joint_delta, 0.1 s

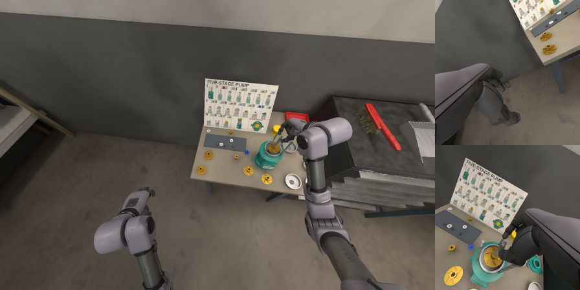R joints 20 24 119 24 -98 29, 528 -343 1032, 3 20 -98, 97 -23 -1, 13, tips 15 27 124, 22 66 125, 5 44 69, -11 40 63, -27 39 56. L joints -15 -8 140 -7 -88 -9, 346 262 915, -1 6 -100, -100 2 1, 59, tips 15 -10 125, 24 -84 126, 5 -84 125, -14 -85 122, -36 -84 109. Torso joints 478. Base. Camera 225 -9 1574, 48 -7 -87, -14 -99 0

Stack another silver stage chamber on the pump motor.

R527508510515465509501t500500500i500500500m500500505r500500503l500500502 L500500500500500500501t500500500i500500500m500500500r500500500l500500500 B500500500
